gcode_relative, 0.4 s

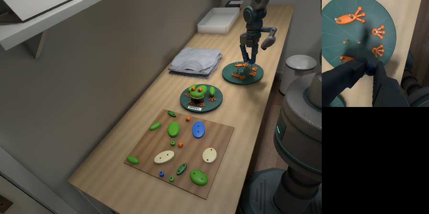R 299 -370 118, -5 3 -100, -94 32 6, 17. Base. Camera 302 673 748, 38 -65 -66, -92 -35 -18

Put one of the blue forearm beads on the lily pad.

G91 G1 X-9.1 Y-9.9 Z-7.8 A0.0 B0.0 C0.0 S12.1
